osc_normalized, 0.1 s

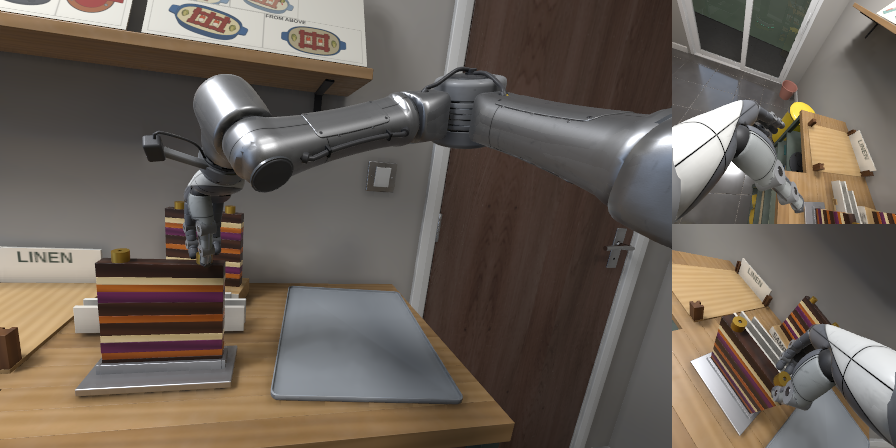R 674 -122 214, 0 0 -100, 97 -23 0, 26, tips 15 29 134, 25 71 135, 6 72 135, -11 71 132. L 575 230 370, 64 -49 -59, -36 -87 34, 104, tips 9 10 133, 25 -112 135, 7 -113 135, -11 -113 131. Base. Camera 195 89 386, 66 -72 -21, -72 -69 9

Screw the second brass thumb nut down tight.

[-0.001, -0.002, 0.001, 0.000, 0.000, 0.000, 0.82, 0.007, 0.025, 0.000, 0.000, -0.019, 0.000, 0.000, -0.024, 0.000, 0.000, 0.000, 0.000, -0.002, -0.002, 0.001, 0.000, 0.000, 0.000, -1.00, 0.000, 0.000, 0.000, 0.000, 0.000, 0.000, 0.000, 0.000, 0.000, 0.000, 0.000, 0.000, 0.000, 0.000, 0.000]
